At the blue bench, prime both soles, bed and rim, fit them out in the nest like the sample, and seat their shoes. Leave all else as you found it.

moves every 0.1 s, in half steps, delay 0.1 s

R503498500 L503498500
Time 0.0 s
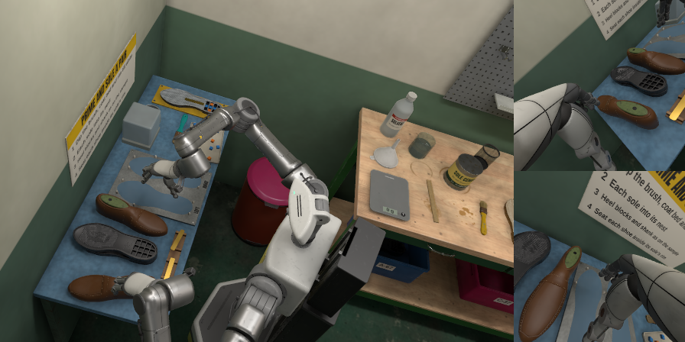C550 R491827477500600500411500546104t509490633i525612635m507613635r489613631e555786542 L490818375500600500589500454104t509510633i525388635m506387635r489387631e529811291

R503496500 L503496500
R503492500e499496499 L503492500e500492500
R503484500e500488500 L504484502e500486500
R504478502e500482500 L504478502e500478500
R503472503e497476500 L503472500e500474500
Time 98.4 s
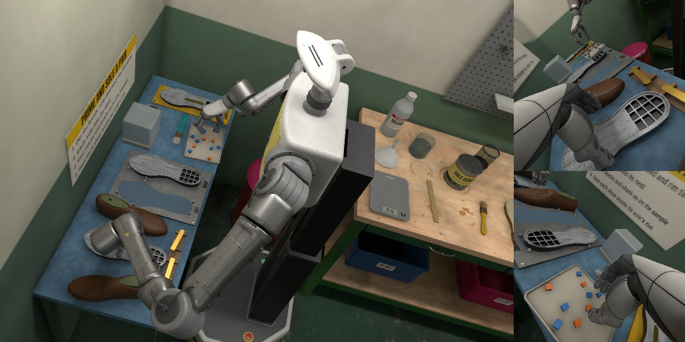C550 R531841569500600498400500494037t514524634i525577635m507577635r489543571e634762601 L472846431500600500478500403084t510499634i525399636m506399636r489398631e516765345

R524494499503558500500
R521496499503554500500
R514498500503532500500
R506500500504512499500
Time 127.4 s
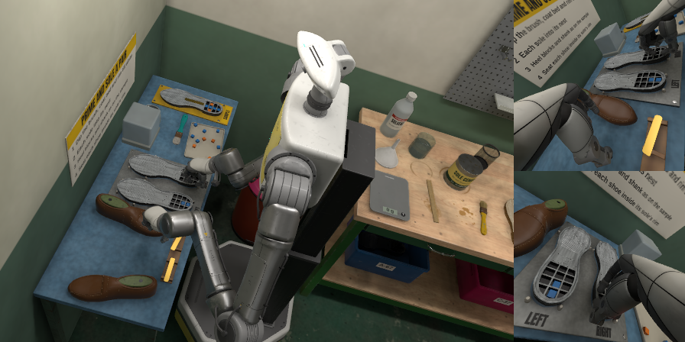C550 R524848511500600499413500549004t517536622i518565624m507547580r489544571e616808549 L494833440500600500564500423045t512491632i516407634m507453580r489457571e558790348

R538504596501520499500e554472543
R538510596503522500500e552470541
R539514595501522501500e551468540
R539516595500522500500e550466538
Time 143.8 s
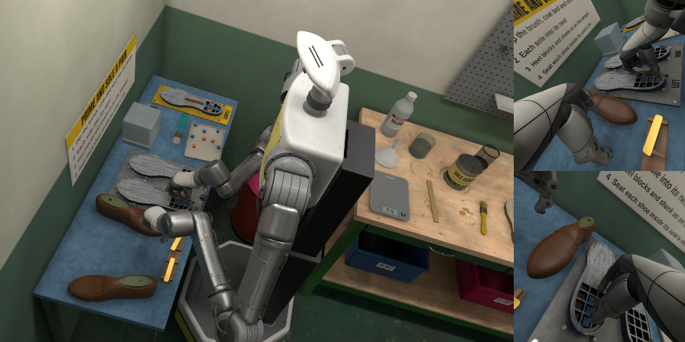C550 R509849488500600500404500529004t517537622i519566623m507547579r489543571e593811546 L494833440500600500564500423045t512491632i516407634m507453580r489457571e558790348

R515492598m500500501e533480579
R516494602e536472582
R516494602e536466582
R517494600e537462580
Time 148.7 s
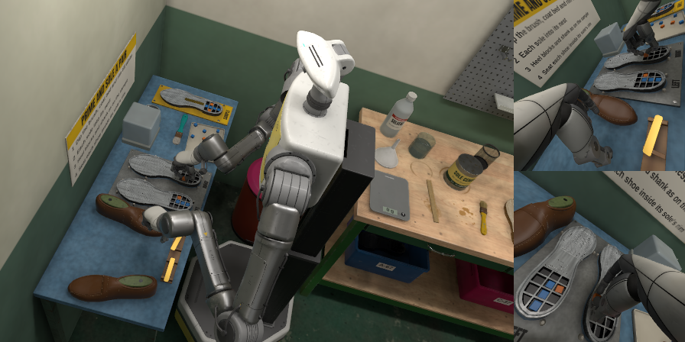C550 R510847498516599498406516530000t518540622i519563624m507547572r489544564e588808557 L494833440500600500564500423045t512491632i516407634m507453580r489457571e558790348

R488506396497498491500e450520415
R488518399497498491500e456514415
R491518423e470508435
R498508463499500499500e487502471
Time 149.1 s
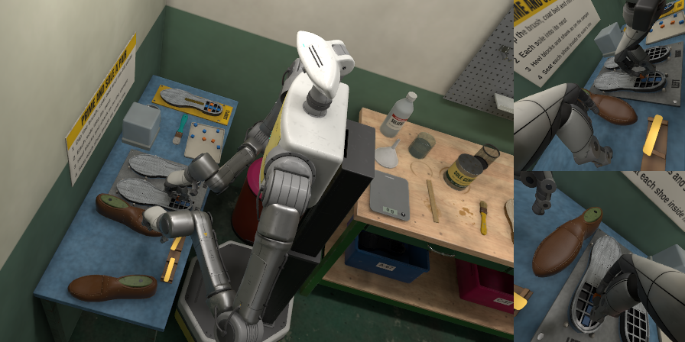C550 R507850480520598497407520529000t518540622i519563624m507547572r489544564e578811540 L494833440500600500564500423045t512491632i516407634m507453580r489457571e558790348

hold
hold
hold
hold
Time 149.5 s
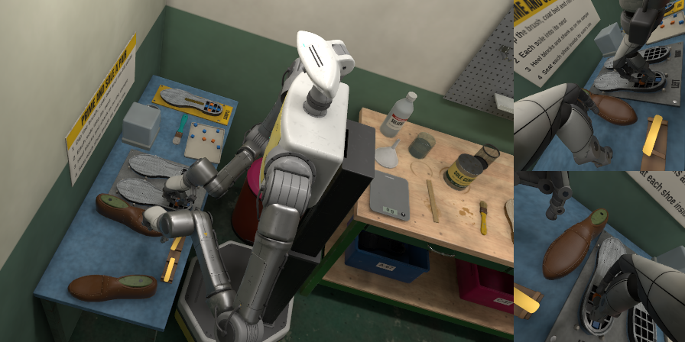C550 R508850480521598497407521529000t518540622i519563624m507547572r489544564e578811539 L494833440500600500564500423045t512491632i516407634m507453580r489457571e558790348

R499508499499502501500
R497516500
R497512503
R500504503500500503500
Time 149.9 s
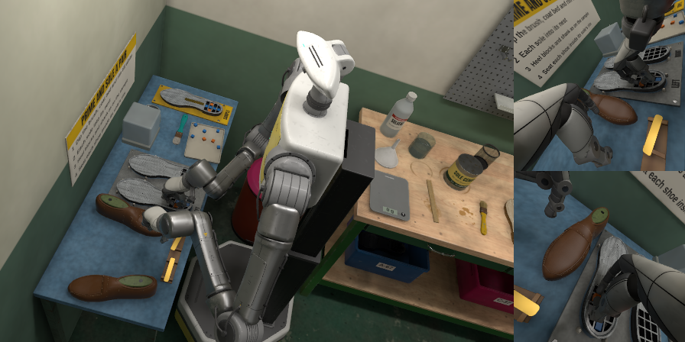C550 R507852479520598496407521530000t518540622i519563624m507547572r489544564e578811539 L494833440500600500564500423045t512491632i516407634m507453580r489457571e558790348

R504502502504500519500
R510504499507500534500
R510506499506500530500
R508508500502500517500
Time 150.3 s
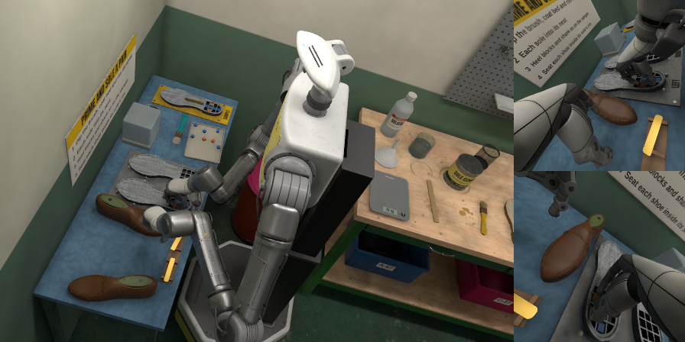C550 R507853479502600500405502530000t518539622i519562624m507547572r489544564e583811542 L494833440500600500564500423045t512491632i516407634m507453580r489457571e558790348

hold
R501502501
hold
hold
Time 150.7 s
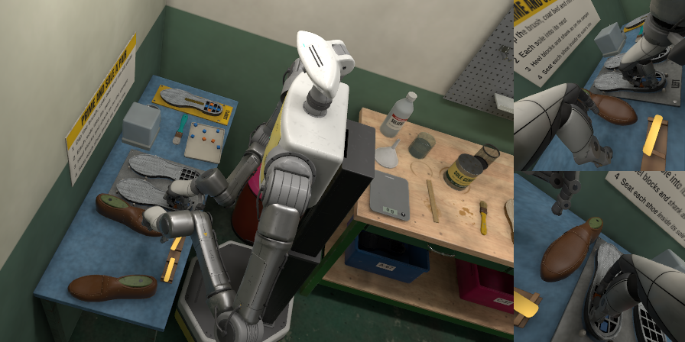C550 R507854479500600500405500530000t518539622i519562624m507547572r489544564e584811542 L494833440500600500564500423045t512491632i516407634m507453580r489457571e558790348

hold
hold
R503500503
R501500504
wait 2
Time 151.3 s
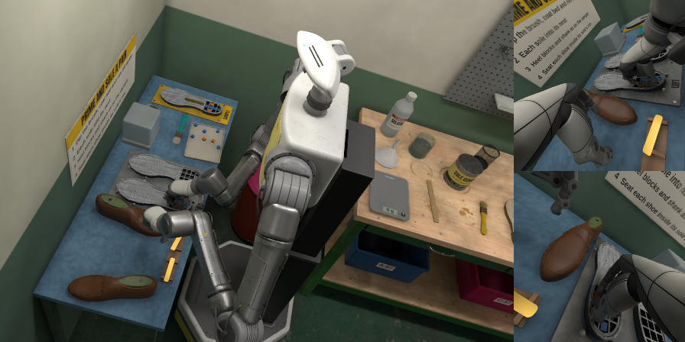C550 R507854479500600500405500530000t518539622i519562624m507547572r489544564e584811542 L494833440500600500564500423045t512491632i516407634m507453580r489457571e558790348

hold
Rt501503499i501496498r500501499
R501498501t500501500i500499500r500500499
Rt500499500i500501500r500499500
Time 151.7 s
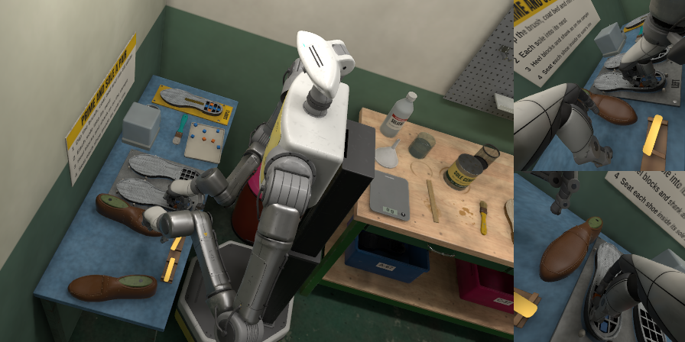C550 R507854479500600500405500530000t518539623i519562624m507547572r489545564e584811542 L494833440500600500564500423045t512491632i516407634m507453580r489457571e558790348

Rr500499501
Rt500498500i500502500
Rt499497500i499503500m500500503r500500503
Rm500500505r500500504
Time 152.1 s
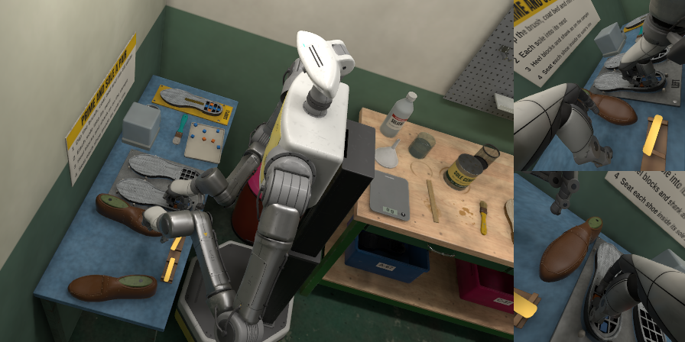C550 R507854479500600500405500530002t517537623i519564624m507547573r489544565e584811542 L494833440500600500564500423045t512491632i516407634m507453580r489457571e558790348

Rm500500506r500500505
R503494503m500500502
R504478504i500499499m499500502r500500503e494500505
R508466514m499500502e497498517
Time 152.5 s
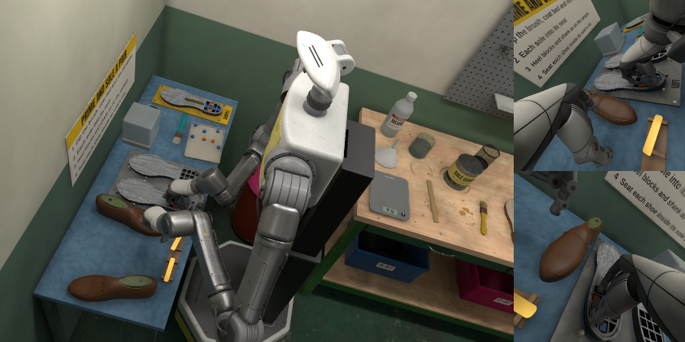C550 R507852480500600500405500530004t517536623i518566624m507547578r489544570e584811543 L494833440500600500564500423045t512491632i516407634m507453580r489457571e558790348

R523474547500494500500e518490552
R537486580500488500500e540480589
R543492599500486500500e550470606
R545494603500488500500m500501501e552460608
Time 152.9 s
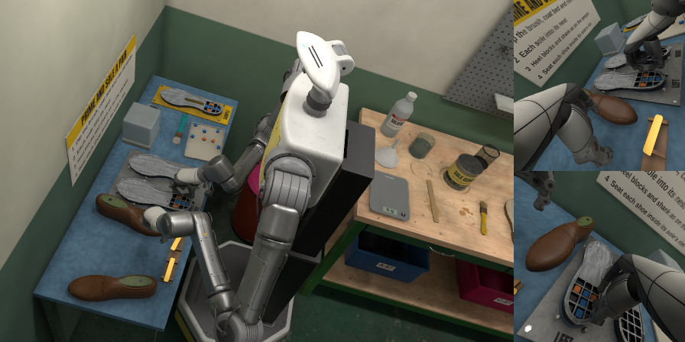C550 R514848494500600500403500523004t517536623i518566624m506546579r489544571e591807559 L494833440500600500564500423045t512491632i516407634m507453580r489457571e558790348

R543494599500488500500e552450608
R545494598500486500500e552440608
R545496598500486500500e552428605
R545498598500488500500e551418598
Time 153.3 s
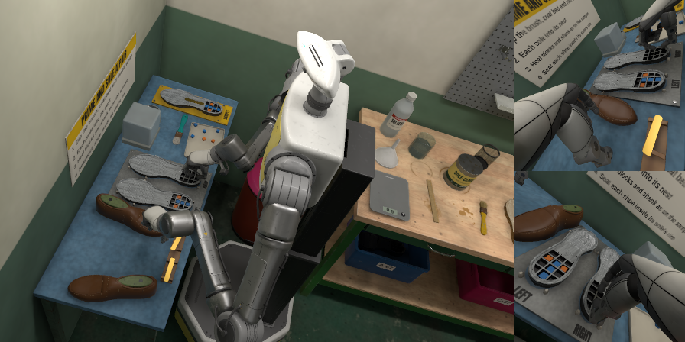C550 R524847519500600500401500512004t517536623i518566624m507547580r489544571e602794583 L494833440500600500564500423045t512491632i516407634m507453580r489457571e558790348

R543502599500488500500e549412591
R543508599500488500500e547406582
R542512598500486500500e544402574
R544512596500486500500e542402562
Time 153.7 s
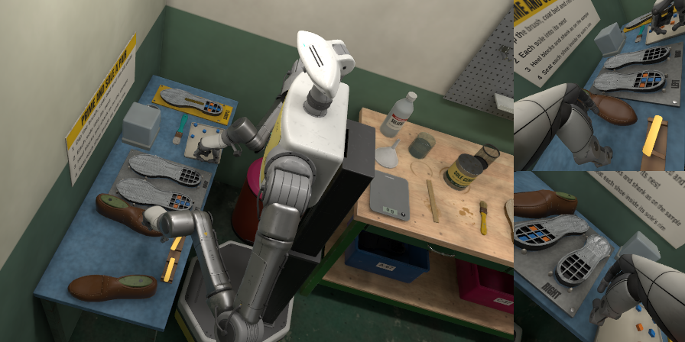C550 R533849540500600500400500502004t517536623i518566624m507547580r489544571e613774601 L494833440500600500564500423045t512491632i516407634m507453580r489457571e558790348

R544512596500488500500e538404552
R542512598500488500500e535408541
R544512596500488500500e536416529
R541510588500488500500e533432518
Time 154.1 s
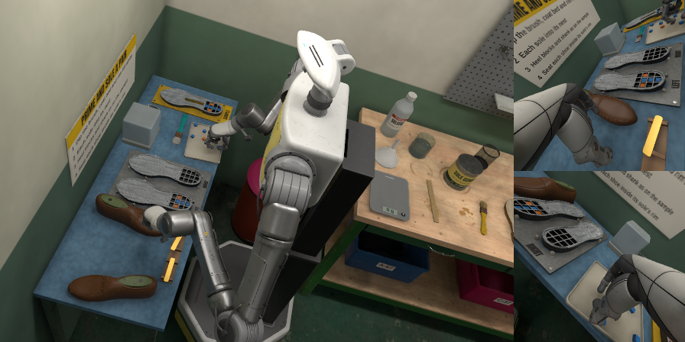C550 R543852562501600500400500493004t517536623i518566624m507547580r489544571e621754610 L494833440500600500564500423045t512491632i516407634m507453580r489457571e558790348

R525506550e521464508
Re506490503
hold
R500498497
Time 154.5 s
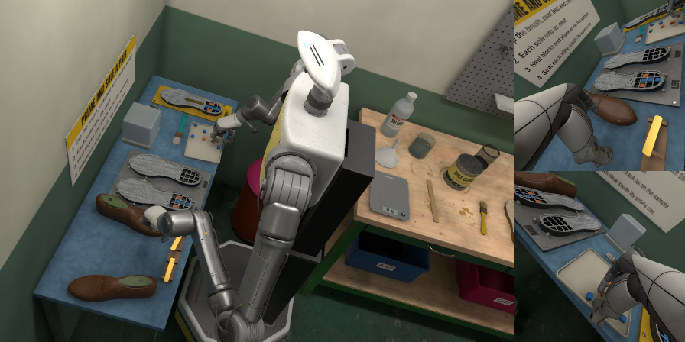C550 R545853566500600499400500491004t517536623i518566624m507547580r489544571e624749611 L494833440500600500564500423045t512491632i516407634m507453580r489457571e558790348

hold
hold
R502498496
hold
hold
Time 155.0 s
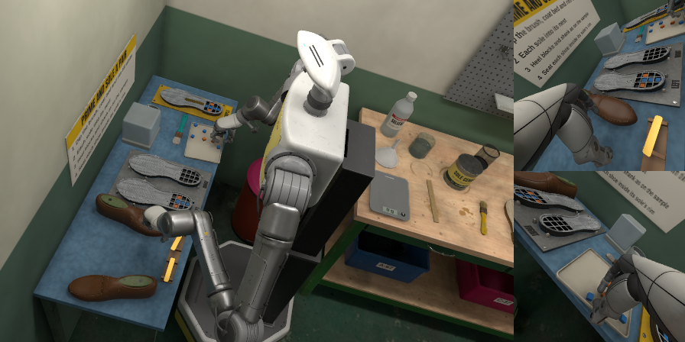C550 R545852565501600499400500491004t517536623i518566624m507547580r489544571e624749611 L494833440500600500564500423045t512491632i516407634m507453580r489457571e558790348

R499500496
R495512491501502501500
R492522488501504501500
R495522491
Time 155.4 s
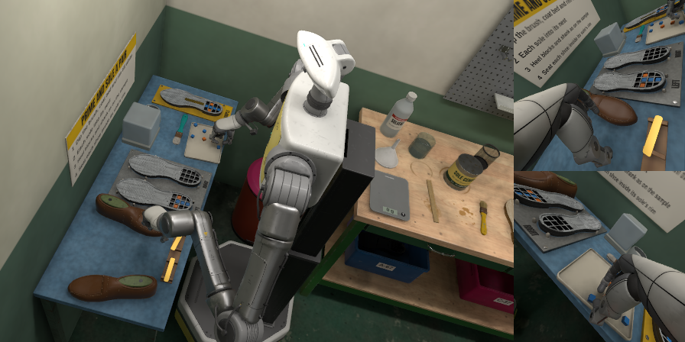C550 R543855564500600500400500493004t517536623i518566624m507547580r489544571e623753610 L494833440500600500564500423045t512491632i516407634m507453580r489457571e558790348

R499518496
hold
R501502499
hold
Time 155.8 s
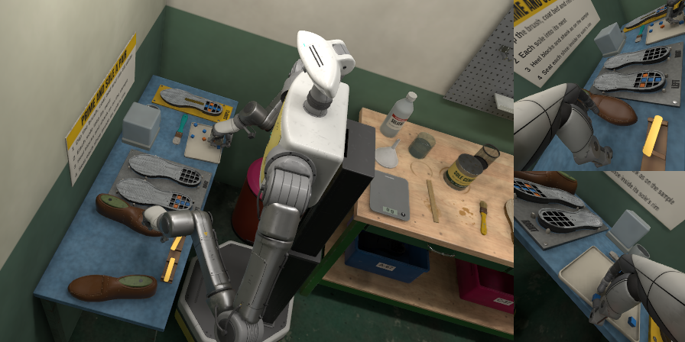C550 R543858564500600500400500493004t517536623i518566624m507547580r489544571e623756609 L494833440500600500564500423045t512491632i516407634m507453580r489457571e558790348

Rt501504500i501497500
Rt501505500i501495500
Rt501506500
Rt501506500i500495500
R501498499t500502499i500498499
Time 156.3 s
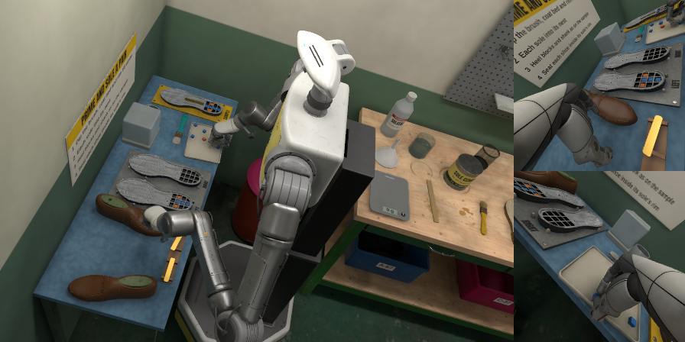C550 R543858564500600500400500493000t518540624i519563625m507547580r489544571e623756609 L494833440500600500564500423045t512491632i516407634m507453580r489457571e558790348

Rt500504497i500495497m500500497r500500497
R501488499
R501466499t501506498i501494498m500500496r500500497
R491460478500502500500m500500497r500500497
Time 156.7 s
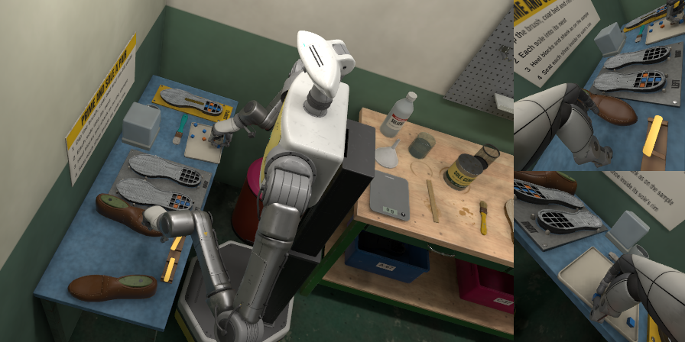C550 R543853563500600500400500493000t518539623i519562624m507547576r489544568e623753610 L494833440500600500564500423045t512491632i516407634m507453580r489457571e558790348

R475470444500508497500m500500497r500500497
R462482418500512494500i501494497m500500497r500500497e445554491
R456486409500512492500e437572480
R453486409500512492500m500500498r500501498e439584467
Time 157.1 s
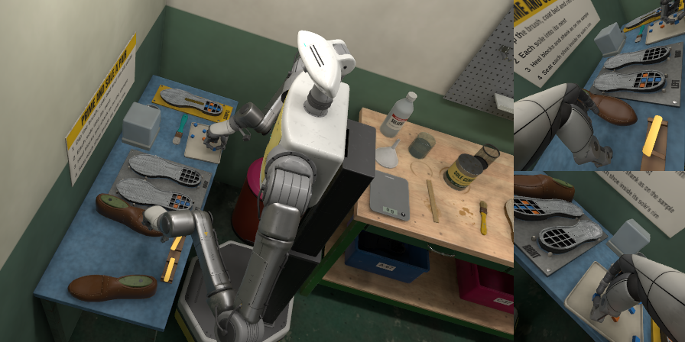C550 R534850546504600500400504502000t518540623i519562625m507547573r489544565e613763608 L494833440500600500564500423045t512491632i516407634m507453580r489457571e558790348

R455486408500512492500e439590456
R456486407502512493500e437592444
R456488407502512493500e433590434
R455490408500512494500e429586427
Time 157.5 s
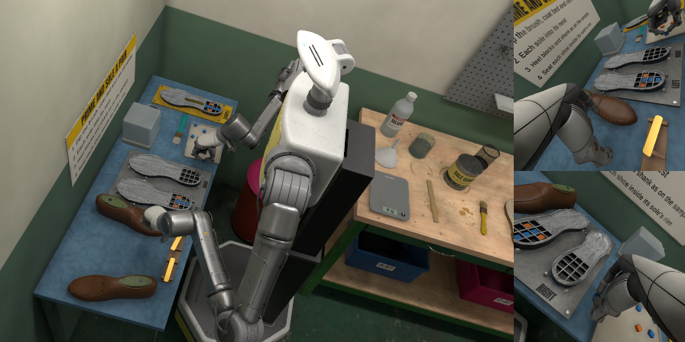C550 R525848529509600499401509510000t518540623i519562625m507547572r489545564e600783596 L494833440500600500564500423045t512491632i516407634m507453580r489457571e558790348

R453492409499512493500e428578420
R453494409500512492500e428570411
R456496409502512493500e428562406
R456498409500512494500e430552404
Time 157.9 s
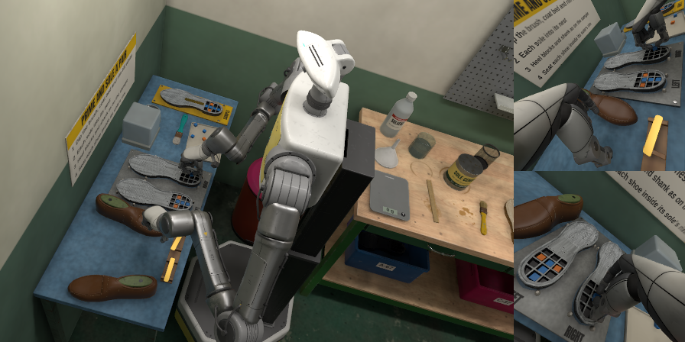C550 R515847509515599498403515519000t518540623i519562625m507547572r489545564e584798577 L494833440500600500564500423045t512491632i516407634m507453580r489457571e558790348

R455502411500514494500e431544403
R455508411500514494500e437534400
R458518411500512494500e442526400
R467516432499508496500
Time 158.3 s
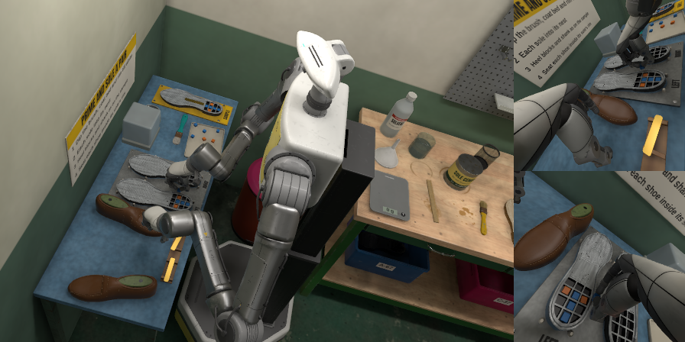C550 R505849489520598497406520529000t518540623i519562625m507547572r489545564e570806555 L494833440500600500564500423045t512491632i516407634m507453580r489457571e558790348

R485508470
hold
hold
hold
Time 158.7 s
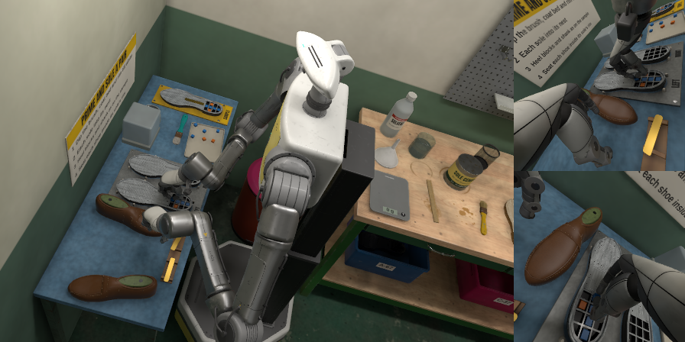C550 R503850485520598496407521530000t518540623i519562625m507547572r489545564e568807551 L494833440500600500564500423045t512491632i516407634m507453580r489457571e558790348

hold
hold
R503500503
hold
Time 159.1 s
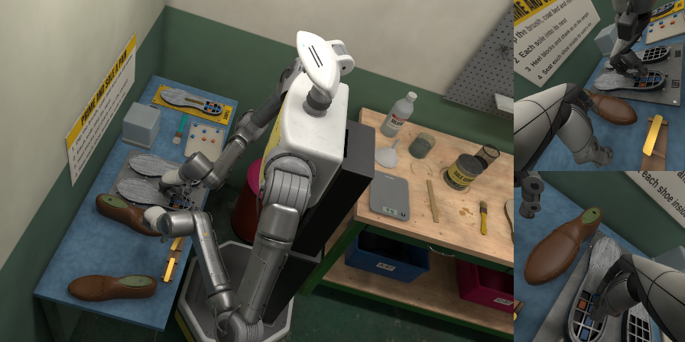C550 R503850485520598496407521530000t518540623i519562625m507547572r489545564e568807551 L494833440500600500564500423045t512491632i516407634m507453580r489457571e558790348

R503498503
hold
hold
R503508503
R503514506500498500500
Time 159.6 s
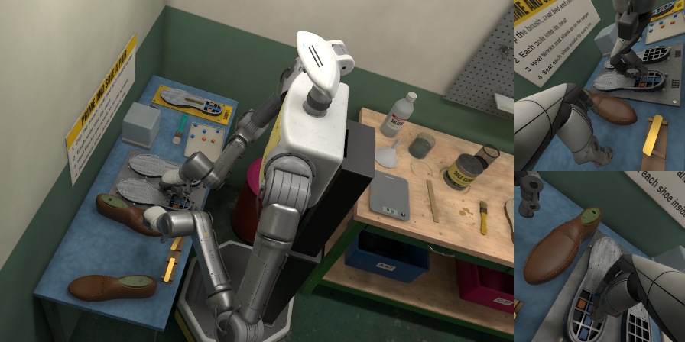C550 R503850485520598496407521530000t518540623i519562625m507547572r489545564e568807552 L494833440500600500564500423045t512491632i516407634m507453580r489457571e558790348

R500510506
R499504501501500504500
R503502500504500519500
R510504499506500533500
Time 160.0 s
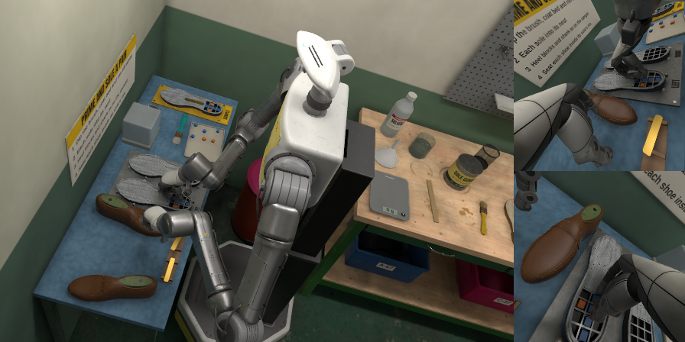C550 R503853486518598497406518529000t518539623i519562625m507547572r489545564e570807552 L494833440500600500564500423045t512491632i516407634m507453580r489457571e558790348

R511506500506500530500
R508506500502498517500
R504506502
R501502501500500503500e497498506
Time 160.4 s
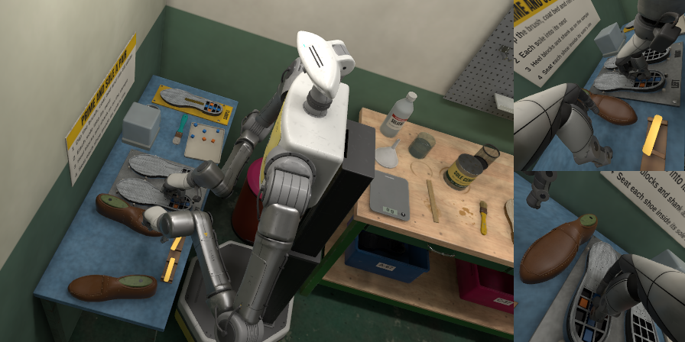C550 R504854486501600500404501529000t518539623i519562624m507547572r489545564e574807554 L494833440500600500564500423045t512491632i516407634m507453580r489457571e558790348

hold
Rt500506498i501494497
Rt500504499i501495498
Rt500501499i500498499
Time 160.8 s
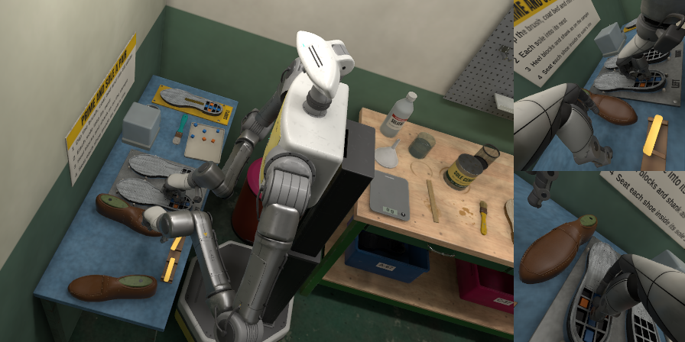C550 R504854486500600500404500529000t518539623i519562624m507547572r489545564e574807554 L494833440500600500564500423045t512491632i516407634m507453580r489457571e558790348

Rt500499500i500501500
R501498501
Rt500499500i500502500
Rt499497500i499504500m500500503r500499503
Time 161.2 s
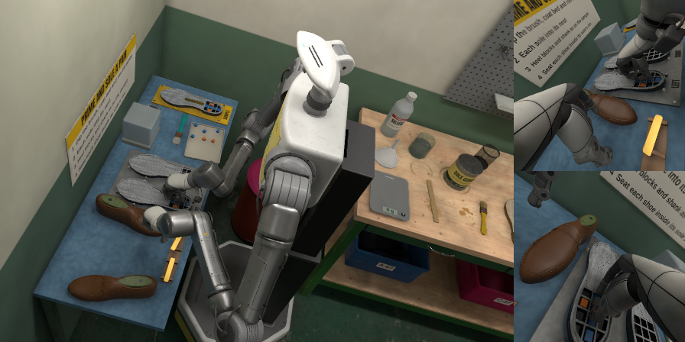C550 R504854486500600500404500529000t518539623i519563624m507547572r489545564e574807554 L494833440500600500564500423045t512491632i516407634m507453580r489457571e558790348

Ri499503500m500500506r500499505
Rt500498499m500500506r500499506
R503494500i500500499m500499504
R503480503m500500502r500500503
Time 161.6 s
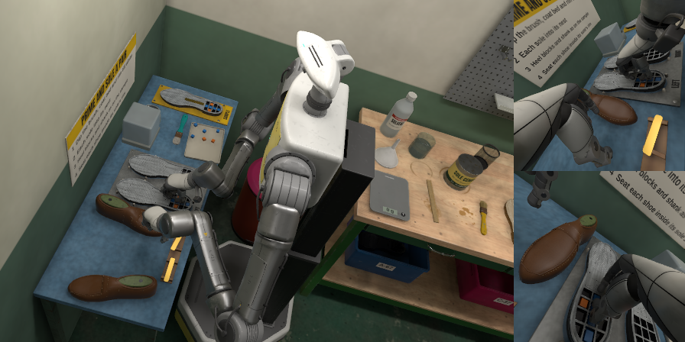C550 R504854486500600500404500529004t517536622i518566624m507547578r489544570e573807554 L494833440500600500564500423045t512491632i516407634m507453580r489457571e558790348

R504468510m500500502
R507474543500502500500i500499500
R513484578500504500500e523480566
R517490600500504500500e531470583
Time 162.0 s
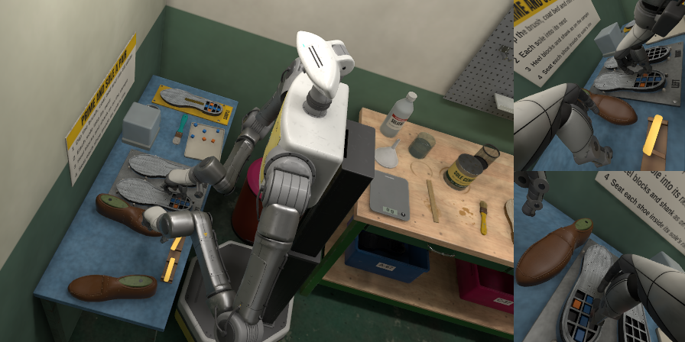C550 R505849494500600500405500530004t517536622i518566624m507547580r489544571e576805562 L494833440500600500564500423045t512491632i516407634m507453580r489457571e558790348

R518494604500504500500e538466585
R516494602500504500500e541462582
R515494601500504500500e541456579
R516496602500504500500e541452576
